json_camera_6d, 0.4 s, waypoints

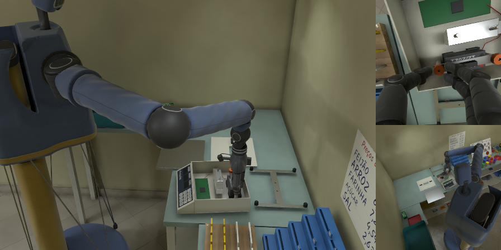R 206 260 1485, 2 87 49, 22 -48 85, 25, tips 0 -25 176, 15 22 177, -15 23 178. Base. Camera 1048, -1 -87 -49
{"arm": {"position": [0.206, 0.260, 1.485], "rotation": [-0.976, -0.091, 0.196, 0.215, -0.485, 0.848], "gripper": 0.025, "thumb": [0.000, -0.025, 0.176], "index": [0.015, 0.022, 0.177], "middle": [-0.015, 0.023, 0.178]}, "base": [0.000, 0.000, 0.000]}

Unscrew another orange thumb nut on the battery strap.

{"arm": {"position": [0.206, 0.264, 1.487], "rotation": [-0.797, -0.288, 0.530, 0.603, -0.401, 0.689], "gripper": 0.024, "thumb": [0.000, -0.025, 0.176], "index": [0.015, 0.023, 0.178], "middle": [-0.015, 0.023, 0.178]}, "base": [0.000, 0.000, 0.000]}
